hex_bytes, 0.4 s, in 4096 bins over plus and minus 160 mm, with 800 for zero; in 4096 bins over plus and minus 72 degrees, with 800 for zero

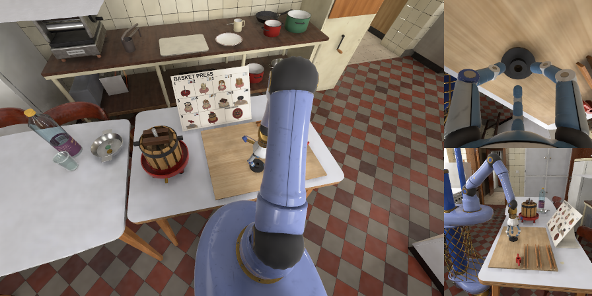R 178 774 477, -1 100 0, 88 0 47, 49, tips 0 -33 147, 28 16 146, -28 16 146. Base. Head -13 54. Camera 833, 0 81 58, 100 0 0

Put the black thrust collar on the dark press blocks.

8067F49407F47F9800A6D800800800800800800800800800800800800800800
